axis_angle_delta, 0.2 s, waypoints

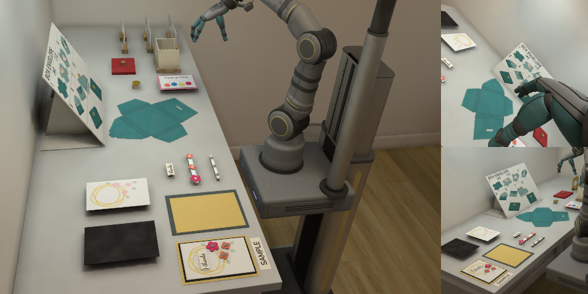R 279 -213 315, 0 0 -100, 100 0 0, 81, tips 13 -10 103, 18 89 104, 3 90 105. Base. Camera 588 1155 900, -22 -79 -58, -97 21 7

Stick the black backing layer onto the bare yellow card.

position: 0.2 0.8 -0.3; rotation: 0.08 0.16 0.98 2.5; gripper: 7.5; thumb: 0.0 0.9 0.1; index: 0.0 -0.9 0.1; middle: 0.0 -0.9 0.0
base: 0.0 0.0 0.0
